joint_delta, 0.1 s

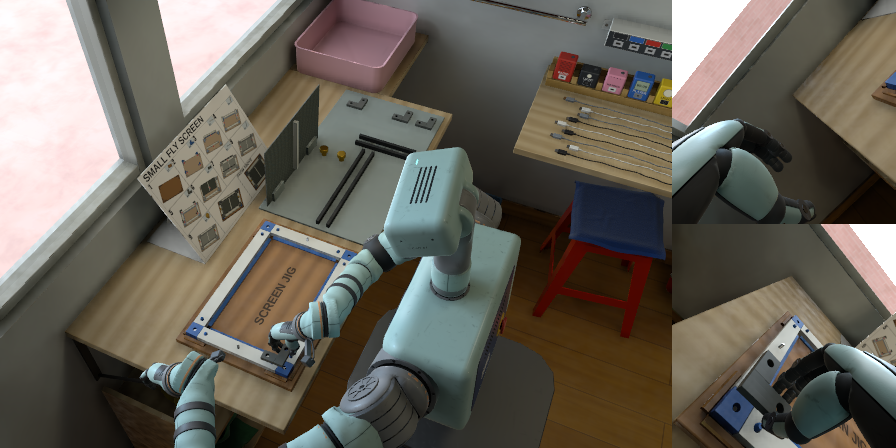R joints 42 11 -65 114 53 -136 129, 352 44 78, 0 0 -100, 100 0 0, 17, tips 11 24 104, 18 53 105, 3 54 106. L joints 52 67 -60 113 53 -71 89, 520 255 127, 10 0 -99, -99 0 -10, 42, tips 12 -12 105, 18 -66 105, 3 -66 105. Torso joints 288. Base. Camera -82 687 1384, 28 -60 -75, -90 -43 0

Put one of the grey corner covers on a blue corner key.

R500500500500500500500485t503516495i499490497m500493498 L500500500500500500500499t500500500i500500500m500500500 B500500500
